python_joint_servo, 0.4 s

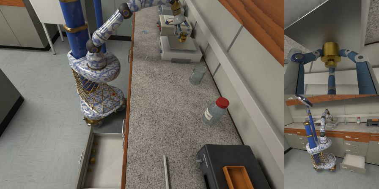R joints -61 38 -9 43 -12 74 -24, 481 505 877, 48 17 -86, 11 96 25, 45, tips 0 -33 146, 26 16 146, -24 14 146. Torso joints 342. Camera 987 -502 1402, -42 51 -75, 71 70 8
arm.servo_j([-1.060, 0.669, -0.161, 0.751, -0.202, 1.288, -0.425])
arm.gripper.move(0.045)
arm.move_thumb(0.000, -0.033, 0.146)
arm.move_index(0.026, 0.016, 0.146)
arm.move_middle(-0.024, 0.014, 0.146)
torso.move(0.342)

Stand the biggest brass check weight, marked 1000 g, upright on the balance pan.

arm.servo_j([-1.067, 0.648, -0.163, 0.817, -0.210, 1.243, -0.412])
arm.gripper.move(0.030)
arm.move_thumb(0.000, -0.006, 0.135)
arm.move_index(-0.009, -0.004, 0.124)
arm.move_middle(0.009, -0.003, 0.124)
